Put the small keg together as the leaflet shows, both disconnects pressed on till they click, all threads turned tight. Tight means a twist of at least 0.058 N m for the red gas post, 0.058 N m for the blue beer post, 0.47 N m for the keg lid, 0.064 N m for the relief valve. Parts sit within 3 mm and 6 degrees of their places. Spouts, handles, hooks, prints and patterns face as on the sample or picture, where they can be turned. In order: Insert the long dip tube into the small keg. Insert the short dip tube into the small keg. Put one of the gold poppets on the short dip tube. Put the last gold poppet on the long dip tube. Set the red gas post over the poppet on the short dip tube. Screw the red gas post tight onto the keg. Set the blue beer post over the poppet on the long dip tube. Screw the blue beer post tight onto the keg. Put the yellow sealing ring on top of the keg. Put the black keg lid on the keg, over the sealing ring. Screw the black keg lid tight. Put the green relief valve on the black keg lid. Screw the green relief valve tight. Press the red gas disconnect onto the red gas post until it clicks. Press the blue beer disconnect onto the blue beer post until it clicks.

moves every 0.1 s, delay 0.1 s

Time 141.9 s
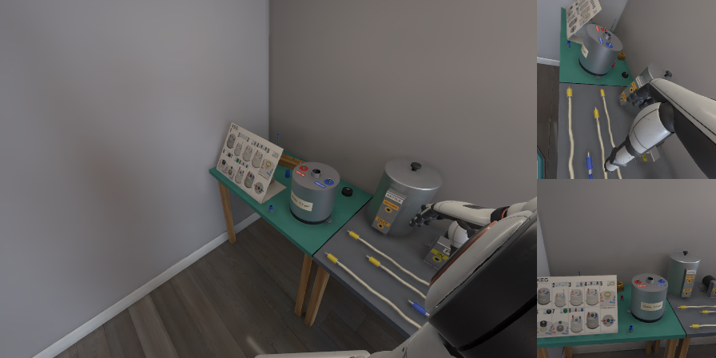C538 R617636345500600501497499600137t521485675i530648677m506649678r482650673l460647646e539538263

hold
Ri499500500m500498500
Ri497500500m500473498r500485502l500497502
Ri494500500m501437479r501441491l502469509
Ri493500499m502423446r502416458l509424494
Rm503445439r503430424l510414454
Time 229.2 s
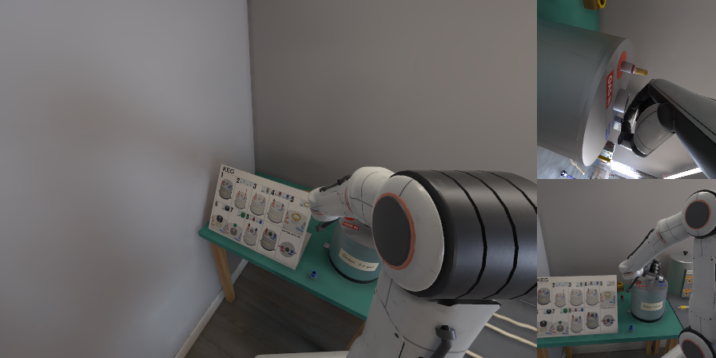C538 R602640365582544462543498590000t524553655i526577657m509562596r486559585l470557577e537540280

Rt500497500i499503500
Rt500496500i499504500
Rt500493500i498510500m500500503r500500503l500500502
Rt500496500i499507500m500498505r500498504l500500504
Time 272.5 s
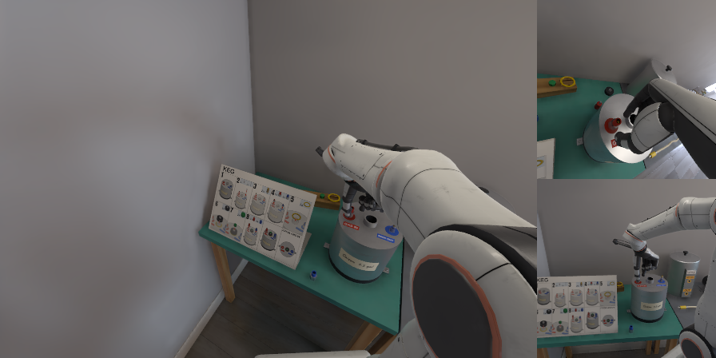C538 R575635381499600501592501539023t521535677i522596678m509562605r486557593l470556585e537538266

R498499519
R495499520t504505500
R484499507t505508499
R467499486t503508499
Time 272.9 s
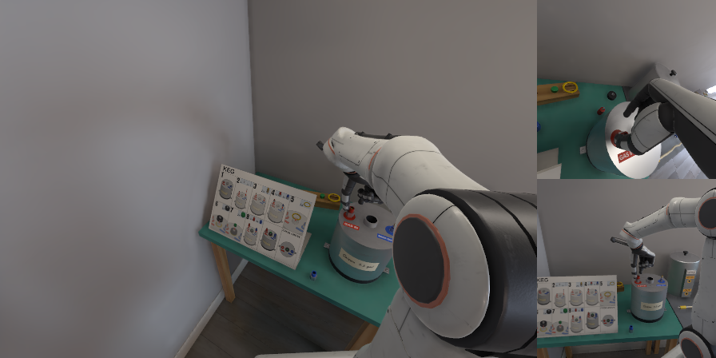C538 R572635387499600500592501539024t521534677i522597678m509562605r486557593l470556585e537539271

R471499475t501502500i499500500
R489499478t499499500
R502500480
R505501477
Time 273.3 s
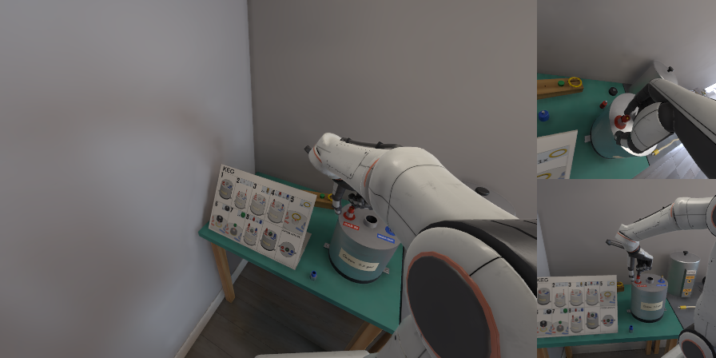C538 R565635379500600502592499539027t522536676i521604679m509562605r486557593l470556585e536538262

R516500491i501491499
R533499514i501493499
R530500524i500499500
R512501520
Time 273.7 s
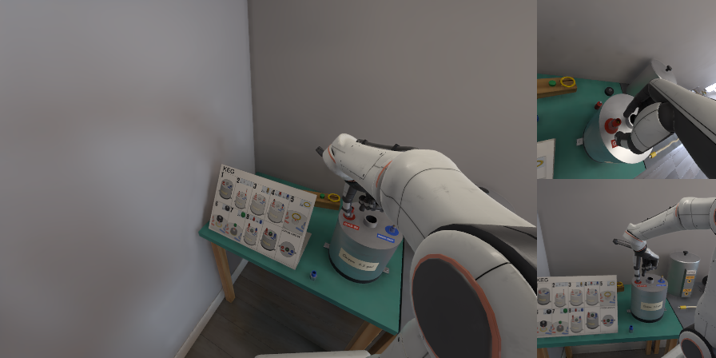C538 R575635381499600501592501539023t521535676i522596678m509562605r486557593l470556585e537538266

R499499518
R496499521t504505500
R484499508t505509500
R467500485t503509499
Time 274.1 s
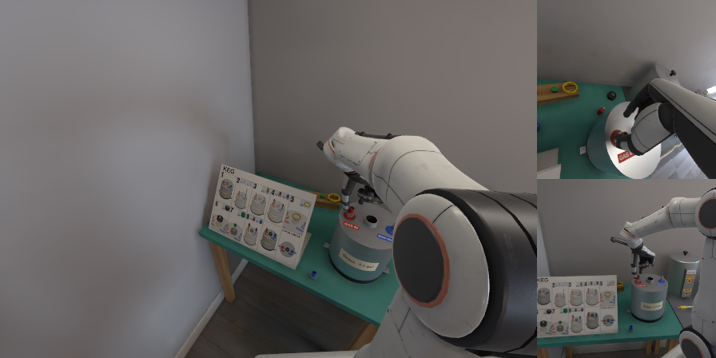C538 R572635387499600500592501539024t521535677i522597678m509562605r486557593l470556585e537539272

R470499475t501502500
R489498479t499499500
R501500487t499498500
Rt499498500
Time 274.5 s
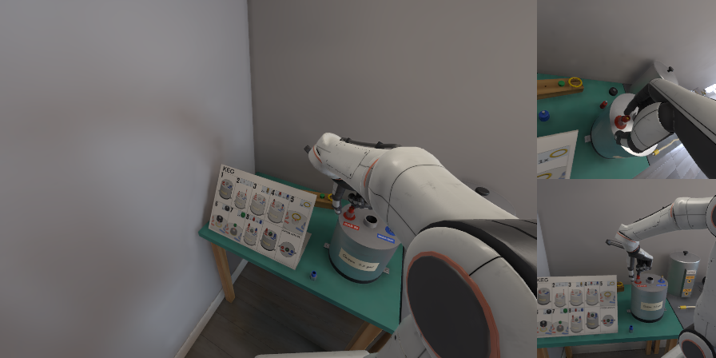C538 R565635380500600502592499539025t522537677i522604679m509562605r486557593l470556585e537538264

Ri500492499
Ri500490498
R499500498i500489498
R505500501i500488498
R514500506i501487498
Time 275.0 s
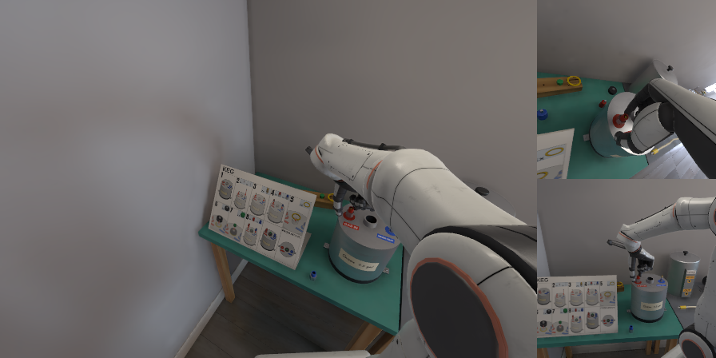C538 R565635379500600501592500539026t521535677i521603679m509562605r486557593l470556585e536538264

R515507506i501489498
R509515504i500497499
R504514501i500504501
R502506500i500506501
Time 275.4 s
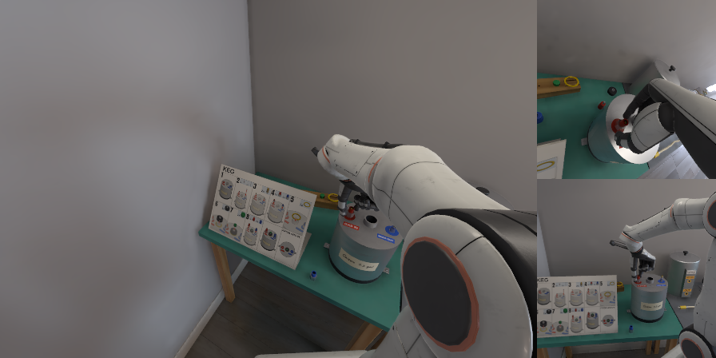C538 R570639382499600500592501539021t521535677i522592677m509562605r486557593l470556585e537539268

hold
hold
Rt500502500i499501500
Rt500506500i499497500
hold
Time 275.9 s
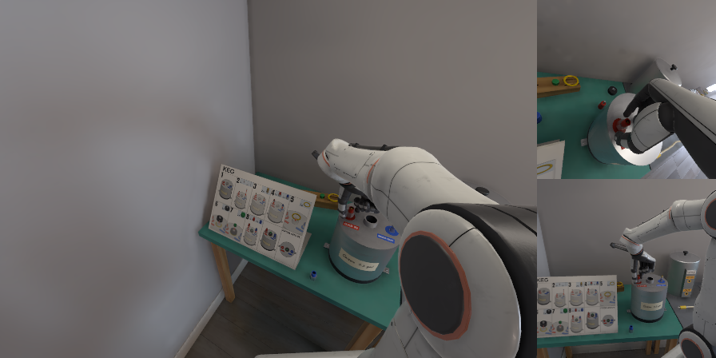C538 R571640382499600501592500539023t521535677i522597678m509562605r486557593l470556585e537539268

Rt500505500i500497500
Rt500505500i500496500
hold
Rt500499500i500496500
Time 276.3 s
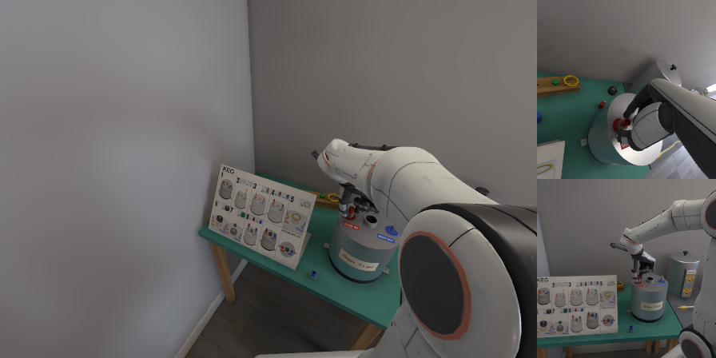C538 R570640382499600501592500539014t522542677i522593678m509562605r486557593l470556585e537539268

Ri500496500
Ri500496500
Ri500496500
Ri500496500
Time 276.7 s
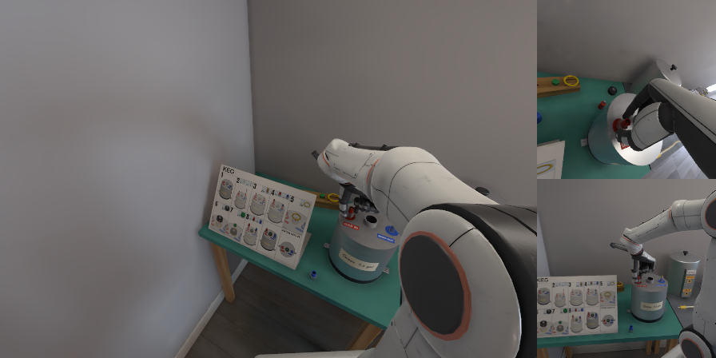C538 R571640382499600501592500539013t522541677i522587678m509562605r486557593l470556585e537539268

Ri501496500
Rt500502500i500499500
Rt501507498i501494498m500500499r500501499l500500499
Rt501513497i501490497m500500495r500500496l500500496
Rt501514496i502487496l501500496
Rm500500495r500500496l501501496
Rt501513497i502487496m500500496r500500496l501501496
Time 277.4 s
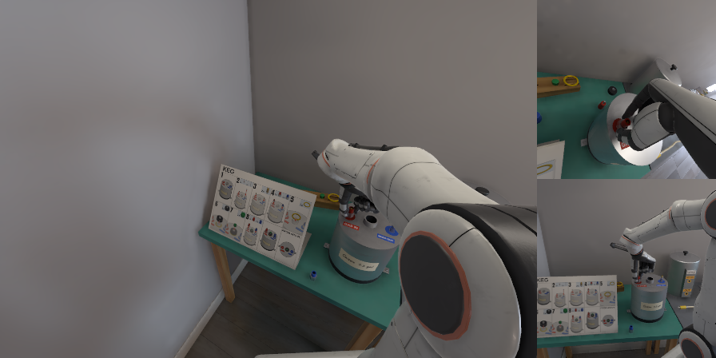C538 R571640382499600501592500539010t522543676i522586678m509562601r486557590l470556581e537539268

Rm500500496r500501496
Rm500500496r500501496l500501497
Rm500500496r500501496l500501497
Rm500500496r499501496l500501497
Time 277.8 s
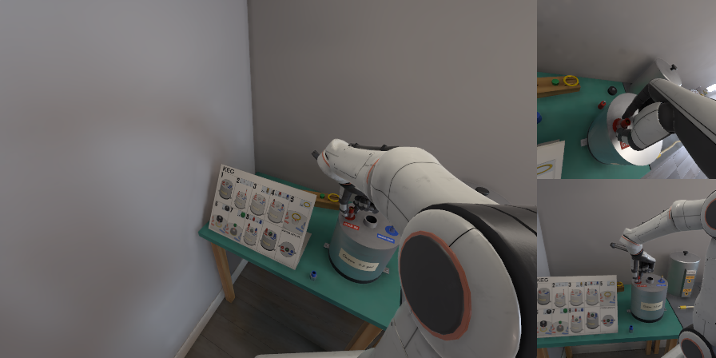C538 R571640382499600501592500539010t522544676i522586678m509563596r486558585l470557577e537539268

R500499500500508500500m500500496r499501496l500501497
R500499499500518500500m500500496l500501497
R500499500500524500500m500501497r500502498l500501498
R500499500500525499500
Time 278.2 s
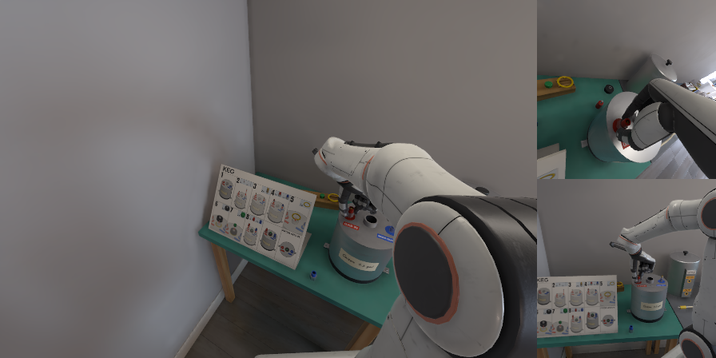C538 R571640382499600501598500522009t520544676i522585678m510563591r486558580l469559573e537539274

R500500500499525499500
R500500499499526500500t503513496i502488496m500501499r499502499
R500500499500526500500
R500500499500526500500
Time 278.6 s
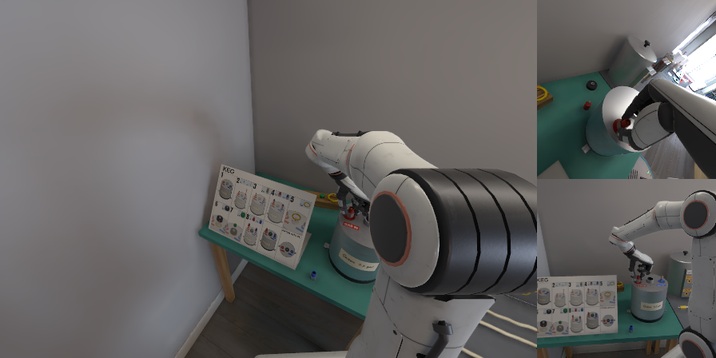C538 R570640382500600501599500483008t519545676i523584677m510564589r486561579l469559572e537542286

R500499499499525500500
R500500499499525501500t505513497
R500500499500525501500
R499500498500526500500
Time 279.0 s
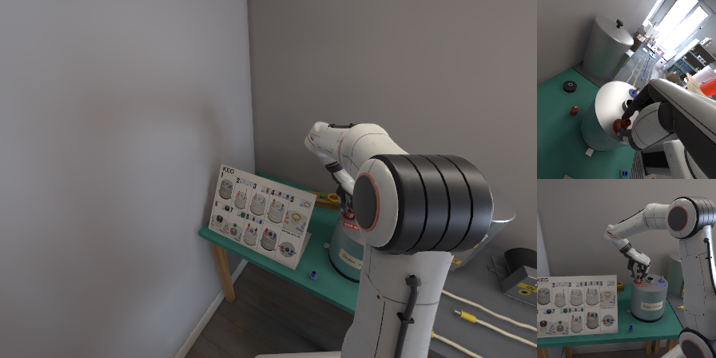C538 R570640382501600501585500448008t518545676i523584677m510564589r485561579l469559572e537546296

R499500498499526500500t508512498i501489497
R499500499499525501500
R500499499500496500500t511513497
hold
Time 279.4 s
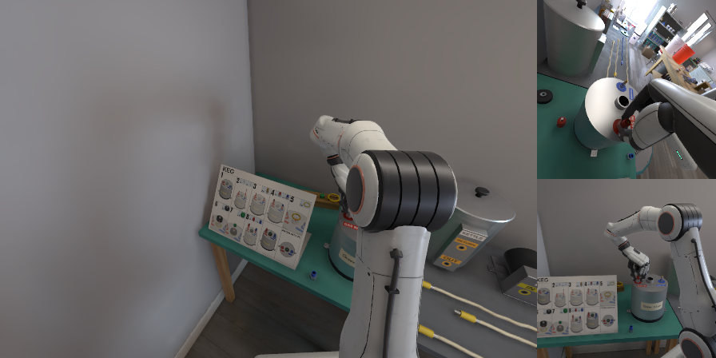C538 R570640381501600501563500423008t516545676i523585678m510564589r485561579l469559572e538549302

hold
hold
hold
R500499499
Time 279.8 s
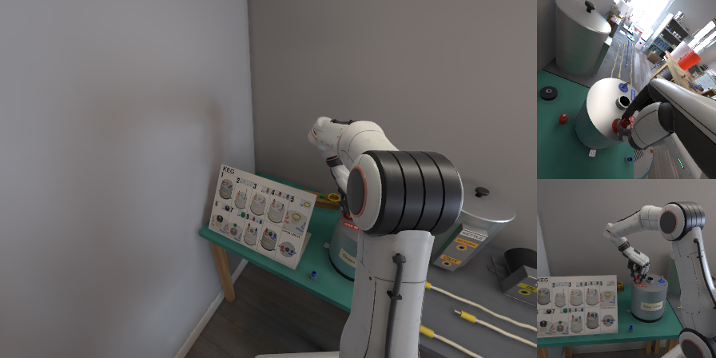C538 R570640381501600501573500431009t519545676i523585678m510564589r485561579l469559572e538548301

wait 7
Rt508512497i501488496
Rt504506499i501494499
Rt500499500i500501500r501500500l499500500
hold
Rt500498500i499501500
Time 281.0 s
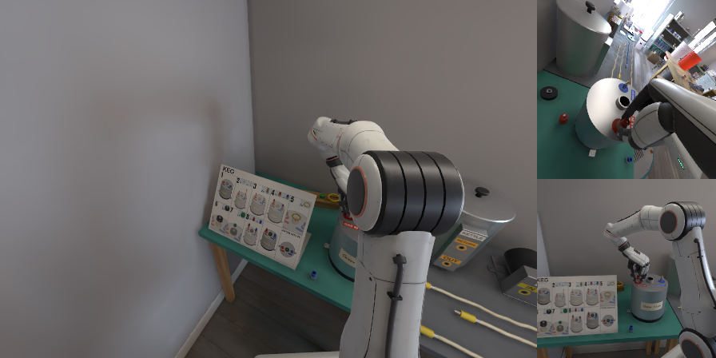C538 R570640381501600501573500431012t519543677i523587678m510564589r486561579l468559572e538548300

Rt501498500i500502500
Rt501497500i500503500r499500500l501500500
Rt501492500i499510499m500500503r499497504l502498505
Rt501493500i499510500m500498510r500497509l501499505
Ri499507500m500495509r500497509l502496506
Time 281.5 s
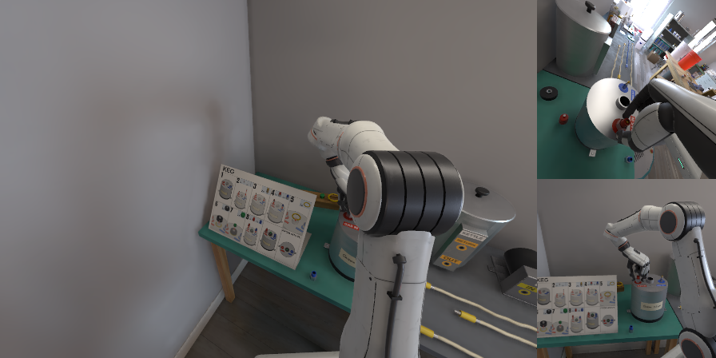C538 R570640381501600501573500431023t520536677i522596678m510564593r486558584l469558576e538548300

Rm499500507r500499503l501498506
Rm499502505r500500503l501499505
Rm499502505r500500503l500501504
R501491499m500500503r500501504l501500503
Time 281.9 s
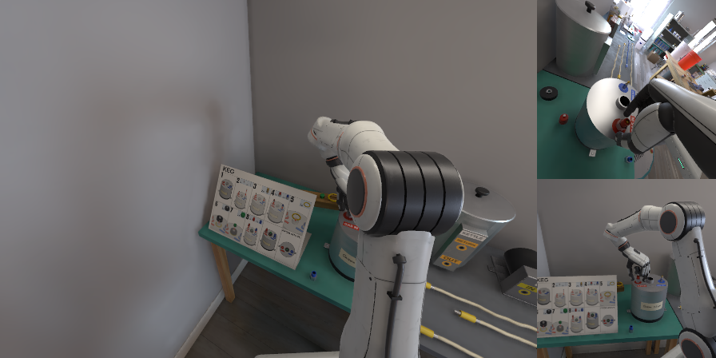C538 R570640381501600501573500431025t521535677i521598678m509563601r486557590l469556582e538548300

R501477500t501500500m500500503r500500503
R495473494501496500500m500500502r500500503
R484480484500490500500m500500502
R473493474500486500500m500499502
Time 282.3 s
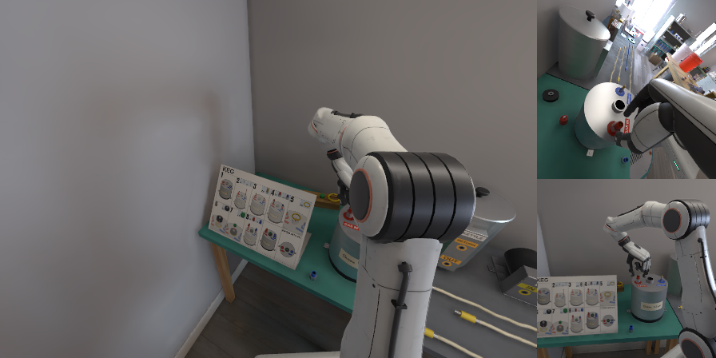C538 R567631378501600502577500437025t521534677i522598678m509562604r486557594l470555584e537545294

R467505468500484500500
R466515466500483500500m500500501
R466520467499482501500
R470526471499482501500
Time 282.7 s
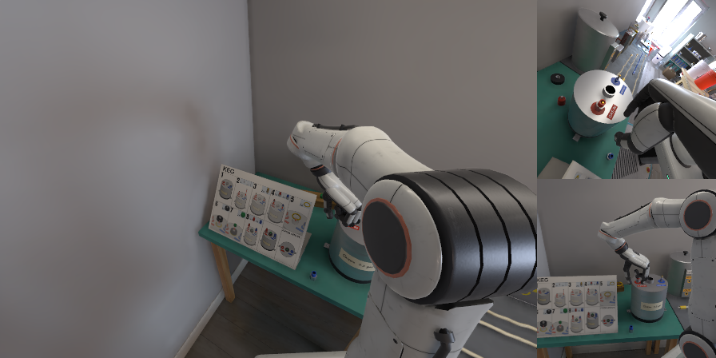C538 R552637365501600502591500459025t521534677i522598678m509562605r486557594l470555584e534540276

R475533475499483501500
R480540480499486501500
R485546485499488501500
R490547490500492501500
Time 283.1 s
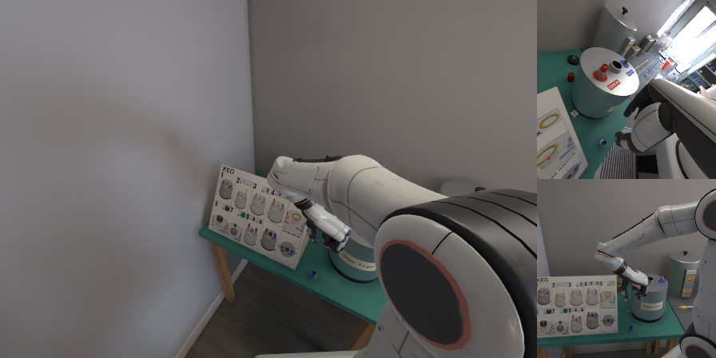C538 R543654356501600501598500481025t521534677i522598678m509562605r486557594l470555584e534539271

R493548492
R496547495
R498544497
R500535498500500501500
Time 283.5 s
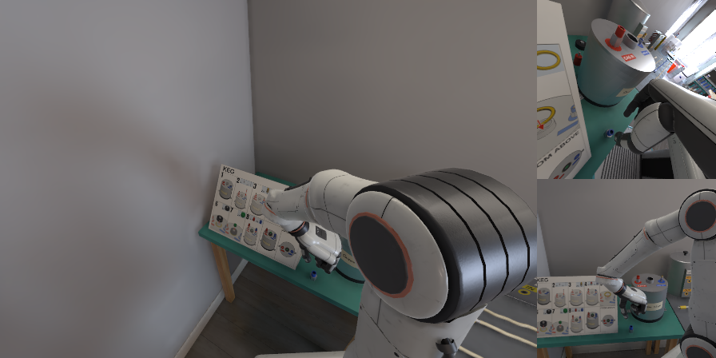C538 R541673354500600501599500483025t521534677i522598678m509562605r486557594l470555584e531540279

R501527499
R501516500
R500506499
R500500499
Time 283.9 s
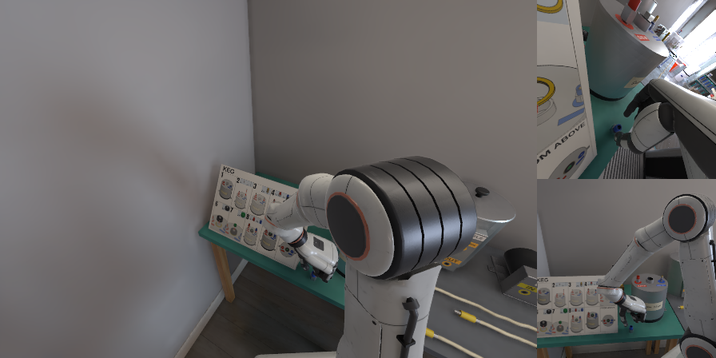C538 R540683353500600501599500483025t521534677i522598678m509562605r486557594l470555584e528543287

hold
hold
hold
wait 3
R501509499
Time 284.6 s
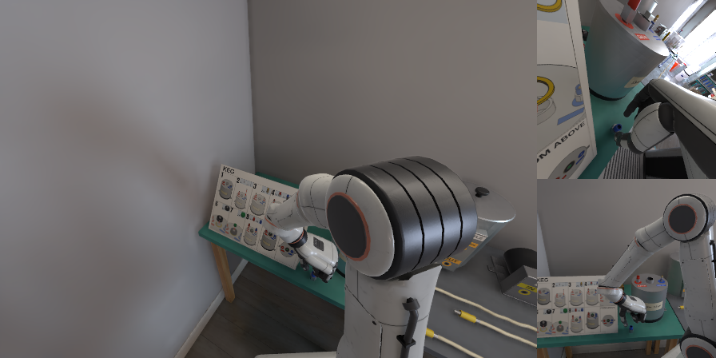C538 R540683353500600501599501483025t521534677i522598678m509562605r486557594l470555584e528543287

R501518499
R500519498
R500514499
R500507499
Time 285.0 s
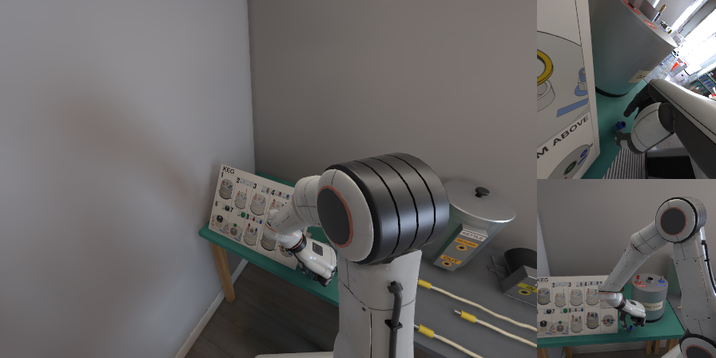C538 R540690353500600501599501483025t521534677i522598678m509562605r486557594l470555584e527544292

hold
hold
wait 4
Rt500505500i500494500
hold
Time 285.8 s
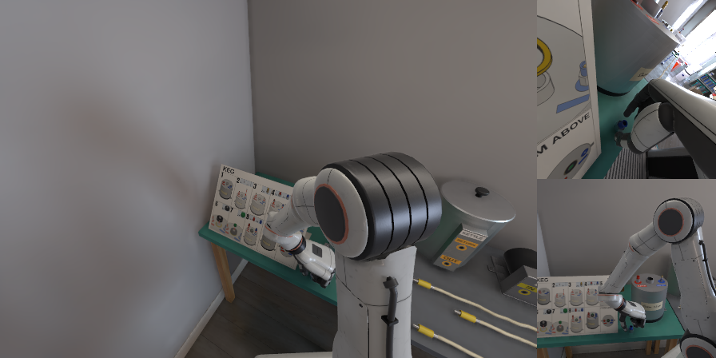C538 R540691353500600501599501483025t521535677i522598678m509562605r486557594l470555584e526545293

Ri500494500
Rt500504500i500494500
Rt500504500i500494500
Ri500494500
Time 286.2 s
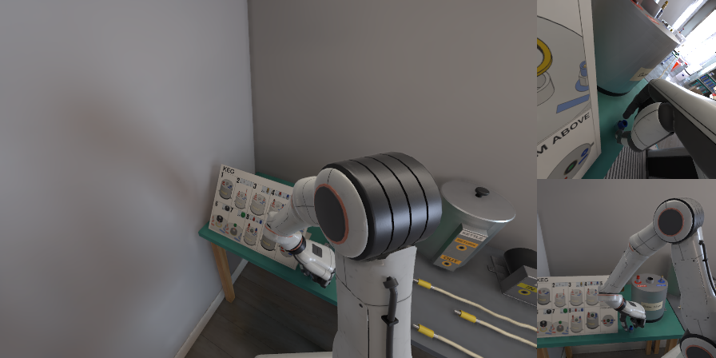C538 R540691353500600501599501483015t522541677i522590679m509562605r486557594l470555584e526545293

Rt500504500i501493500
Rt500504500i501494500
Rt500504500i501493500
Rt499504500i500494500
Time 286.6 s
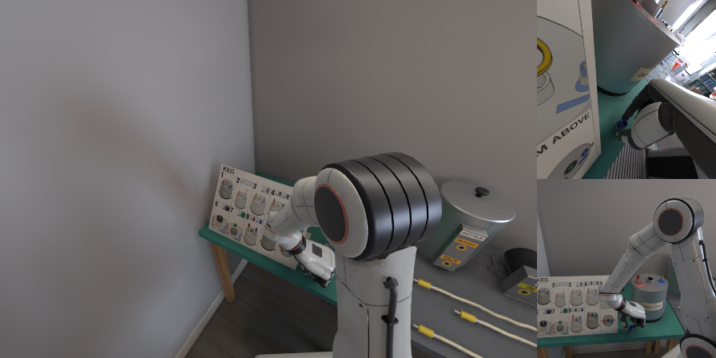C538 R540691353500600501599501483006t522545677i523583679m509562606r486557594l470555584e526545293

Rt499502499i500496498
Rt500507498i501493497m500500497r500500497l500500498
Rt501512496i502489495m500499495r500500496l501500496
Rt502513496i502489496r500500496
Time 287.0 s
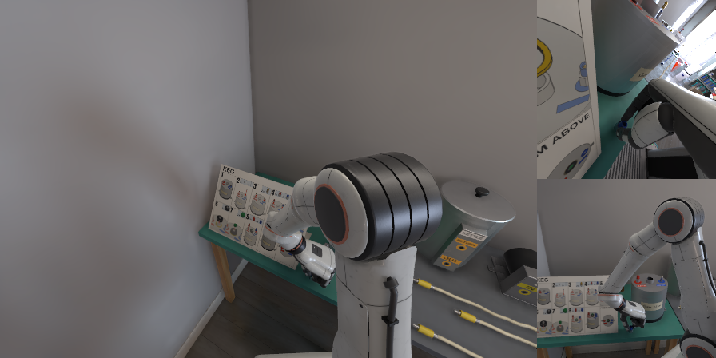C538 R540691353500600501599501483004t521546676i523580678m509562604r486557592l470555583e526545293

Ri502489496m500500495r500500496l501501496
Rm500500495r500500496l501501496
Ri502488496r500500496
Rm500500496r500501496l500501497
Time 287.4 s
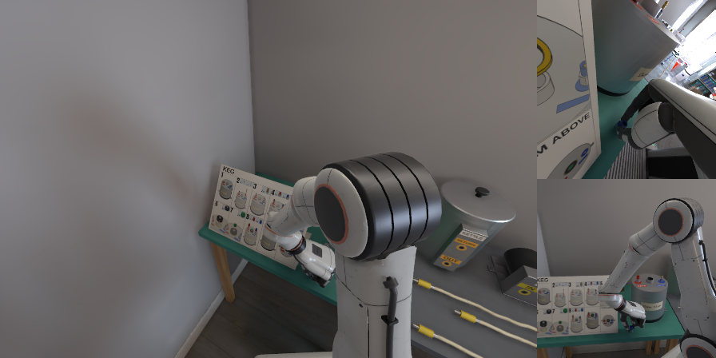C538 R540691353500600501599501483003t522547676i523580678m509562598r486557587l471556578e526545293

Rm500500496r500501496l500501497
R501492500
R501478500500499500500t501512497m500500496r499501497l500501497
R501463500500498500500
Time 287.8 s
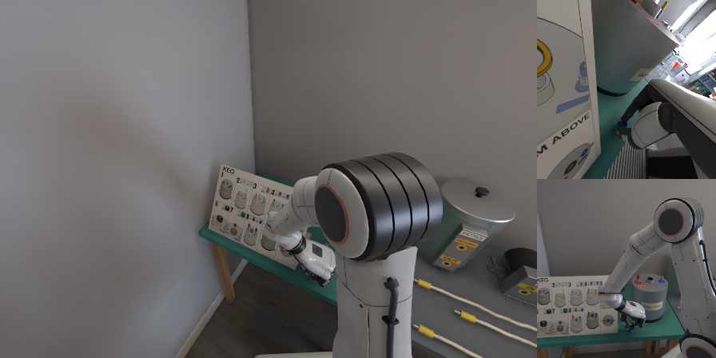C538 R540690353500600501599501483003t522547676i523580678m509562594r486558583l470557575e527545292

R500453499500497500500m500501497r499502498
R500448499500496500500m500502498r500502498l500501499
R500446500499496499500
R501445500499496499500
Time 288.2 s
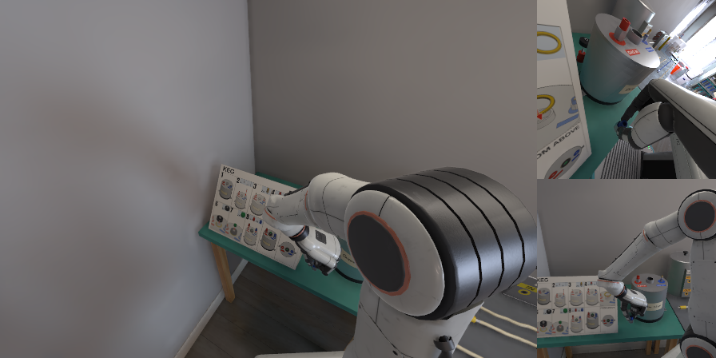C538 R540668353499600501599501489004t522547676i523580678m509564590r486560580l469559572e533539273

R501446500500496499500
R506448501500496499500
R515451503499497500500m500500499r499501499
R528459506499497500500
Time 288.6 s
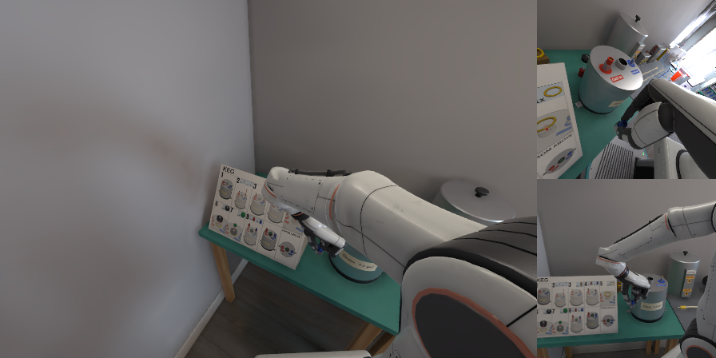C538 R542645353500600501600500495004t522547676i523580678m509564590r486560580l469559572e537538259

R541470509500496499500
R550479510500496499500
R553485510500497499500
R553486510500497498500
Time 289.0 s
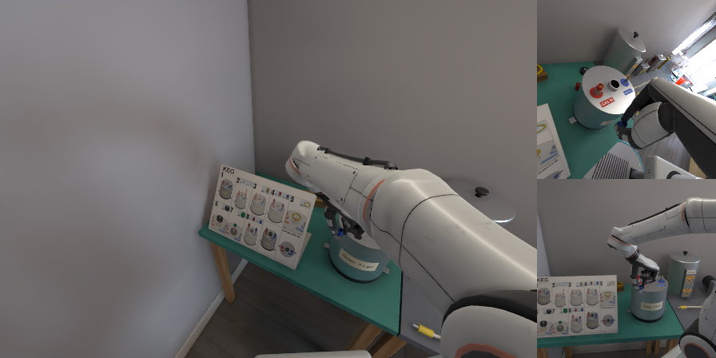C538 R560633357499600500600501501004t522547676i523580678m509564589r485561579l469559572e537539254

R553486511501496498500
R553486511501496498500
R553486510501496498500
R551487510501496498500
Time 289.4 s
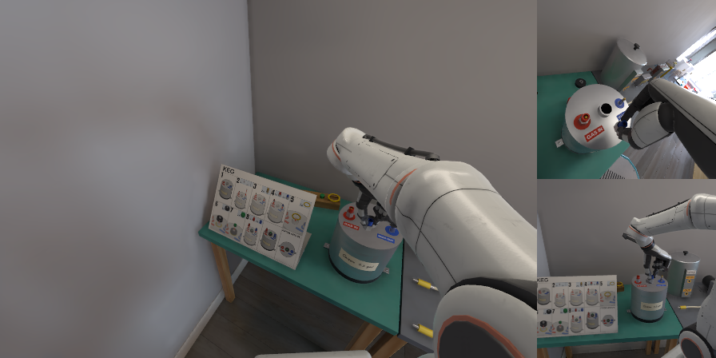C538 R582627362499600500600501507004t522547676i523580678m509564589r485561579l469559572e536538256

R547489509501497498500
R537497507501498497500
R522509504501498498500
R510513501
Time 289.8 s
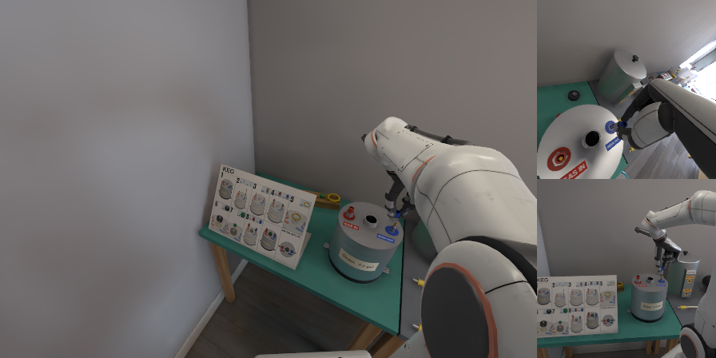C538 R600624365500600501599500511004t522547676i523580678m509564589r485561579l469559572e536538261

R503508500
hold
R500499500500500499500
R500499500500500499500t502512497i501489497
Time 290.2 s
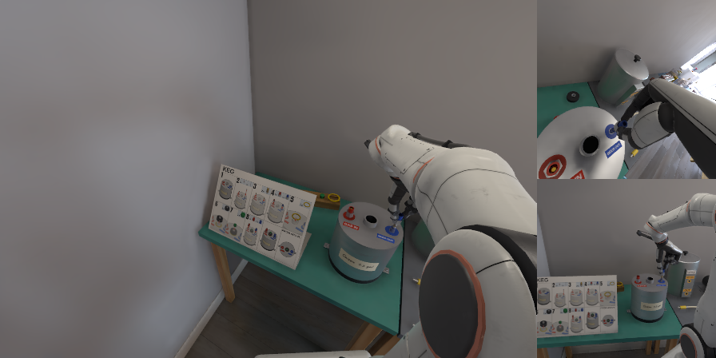C538 R601627366501600501599499512004t522547676i523580678m509564589r485561579l469559572e537538261

R500500500
R500500499
hold
hold
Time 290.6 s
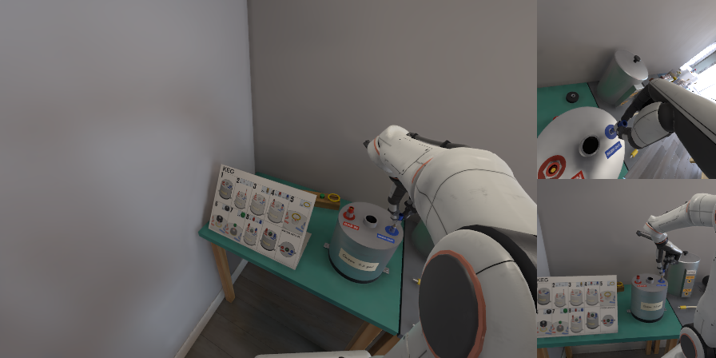C538 R601627365502600501599498512004t522548676i523581679m509564589r485561579l469559572e537538261

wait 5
R500500499
R499502499
R499503499
R499504499
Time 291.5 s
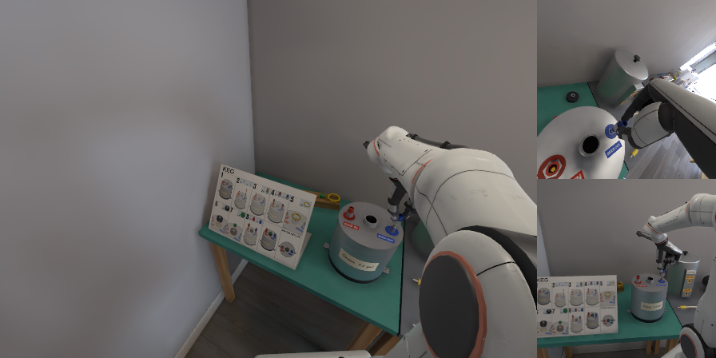C538 R601628365502600501599498512004t522548676i523581679m509564589r485561579l469559572e537538261

R500505499
R500505499i502487496
R500505499
R500505500
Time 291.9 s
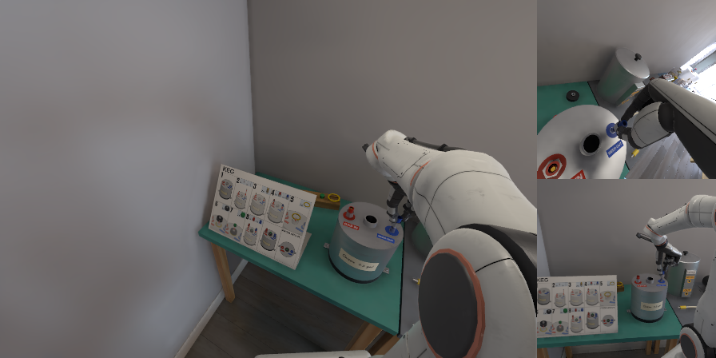C538 R601630365502600501599498512004t522548676i523580679m509564589r485561579l469559572e537538261

R500505500
R500505500
R500505499
R500505499
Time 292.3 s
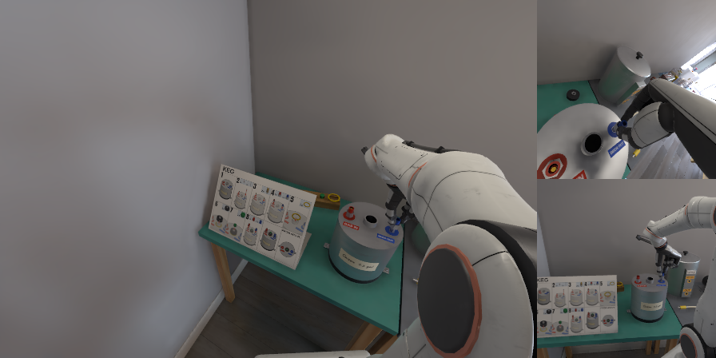C538 R601633365502600501599498512004t522547676i523580679m509564589r485561579l469559572e537538262

R500505499
R500505500
R500507499
R500506500
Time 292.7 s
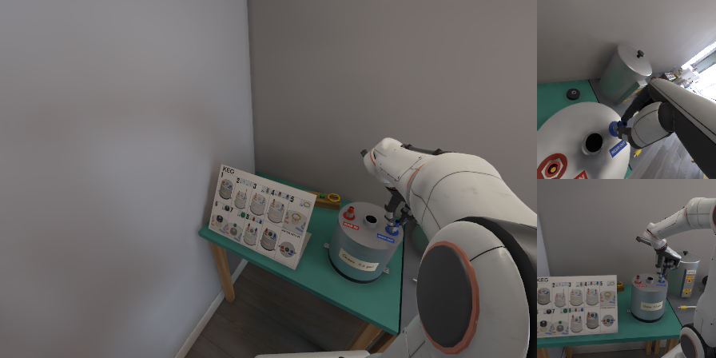C538 R601635365502600501599498512004t522547676i523580679m509564589r485561579l469559572e537538263

R499505499
hold
R500500499
hold
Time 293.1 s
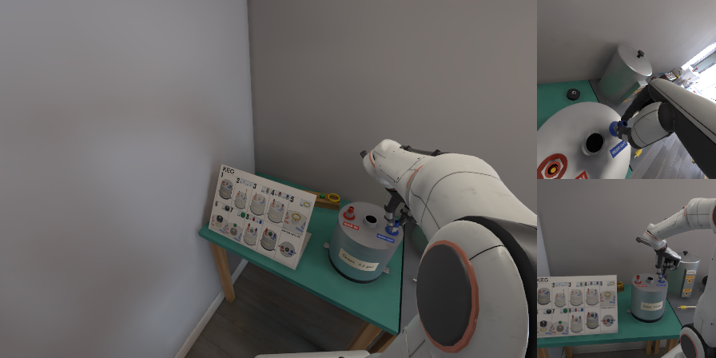C538 R601635365502600502599498512004t522547676i523580679m509564589r485561579l469559572e537538263

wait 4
Rt500506499i501494498
Rt500499500i500499500
Ri500501500
Rt500499500i500502500
Rt500498500i500502500
Rt500497500i499503500
Rt500491500i498512499m500498506r500500504l501498504
Rt499488500i498519499m500499506r500498505l500498504
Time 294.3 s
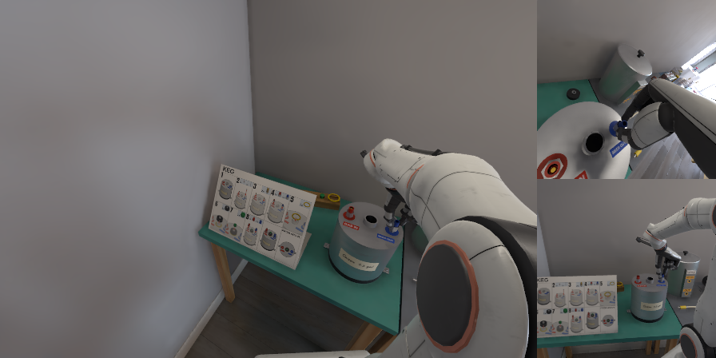C538 R601635365502600501599498512010t522543677i522583679m509564589r485561579l469559572e537538263

Rt499491500i499516499m499499511r500497510l501497508
Rt500497500i500506500m499500507l500499505
Rt500502500i500499500m500501506r500500505l501500505
Rt500502500m500500503r500500503l501500502
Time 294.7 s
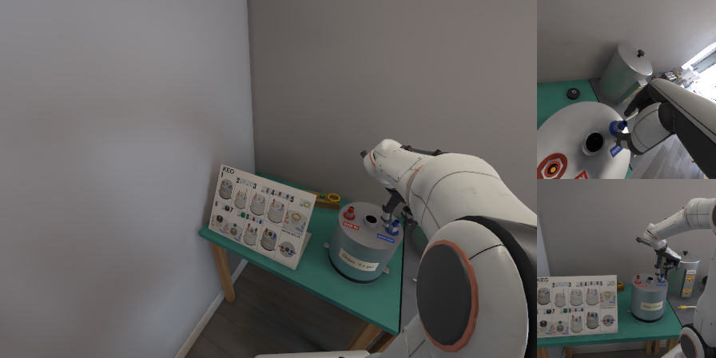C538 R601635365502600501599498512027t521534677i521601678m509562600r486557590l469556580e537538263

R496499499m500500503r500500503l501500502
R490498498500500501500i500498500m500500503l500500502
R486497498m500500503r500499502l500500502
R486497497500500501500
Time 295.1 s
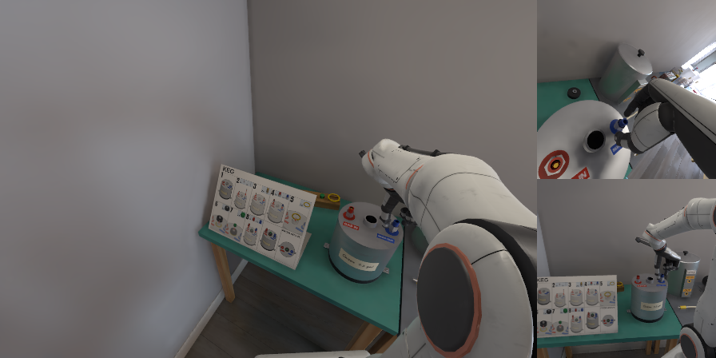C538 R599635365501600501599499512024t521535677i521599678m509562603r486558592l469556583e537538262

R489498492l501499501
R492499484
R507500487i501493499
R532500502500500501500i501493499
